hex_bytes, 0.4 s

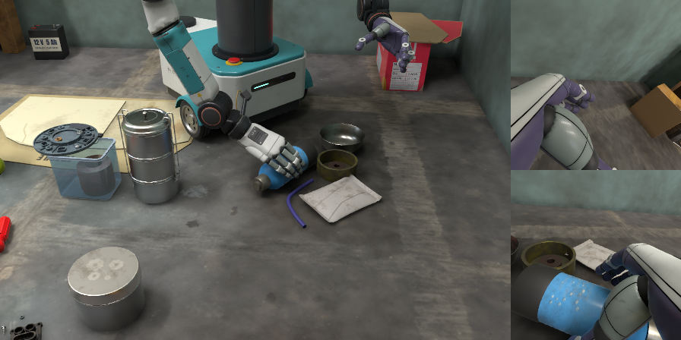R 64 658 1047, 42 86 30, 74 -12 -66, 88, tips 15 -4 122, 21 99 120, 4 99 123, -12 99 120, -28 99 100. L 298 414 1137, -53 27 -80, -85 -12 52, 93, tips 15 10 122, 21 -103 119, 4 -105 123, -13 -106 119, -28 -102 98. Camera 716, -1 55 84, 100 1 0

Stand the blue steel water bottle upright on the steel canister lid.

7B77EA8F17FF8018052538017FC7FF7FF7C780F8017AF8008017B780080D7E48097F481F8027FC7FD7FF000800800800800800800800800800800800800800800800
